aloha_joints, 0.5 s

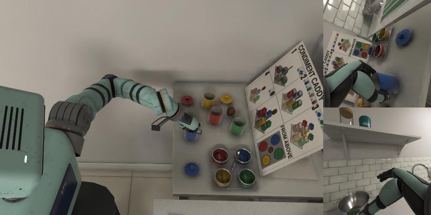R joints 9 131 22 139 -152 55 -40, 461 -206 347, 68 53 -51, 72 -58 37, 81, tips 13 -10 103, 18 89 104, 3 89 105. L joints 5 63 9 134 76 -101 45, 410 381 50, 9 32 -94, -97 26 0, 30, tips 13 -11 105, 13 -71 106, 5 -37 62. Torso joints 245. Base. Camera 387 -188 874, -9 63 -77, 99 13 -2
[0.095, 1.101, 0.160, 2.341, 1.323, -1.767, 0.779, 0.38, 0.013, -0.011, 0.105, 0.013, -0.071, 0.106, 0.005, -0.037, 0.062, 0.158, 2.282, 0.388, 2.425, -2.647, 0.967, -0.691, 1.00, 0.013, -0.010, 0.103, 0.018, 0.089, 0.104, 0.003, 0.089, 0.105, 0.245, 0.000, 0.000, 0.000]

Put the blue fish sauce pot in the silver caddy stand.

[0.134, 1.125, 0.154, 2.326, 1.364, -1.772, 0.774, 0.15, 0.015, -0.038, 0.098, 0.016, -0.042, 0.099, 0.005, -0.037, 0.057, 0.158, 2.282, 0.388, 2.424, -2.648, 0.967, -0.690, 1.00, 0.013, -0.010, 0.103, 0.018, 0.089, 0.104, 0.003, 0.089, 0.105, 0.245, 0.000, 0.000, 0.000]
